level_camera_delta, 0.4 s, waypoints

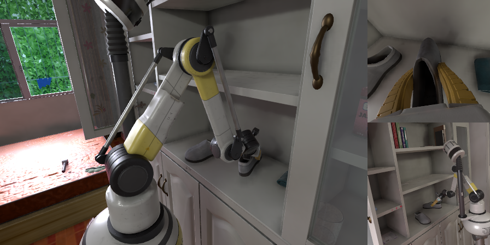R 304 512 898, 31 63 71, 89 6 -44, 50. Camera 603, -2 34 94, 100 6 0

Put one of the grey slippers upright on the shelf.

R435430457501493496489
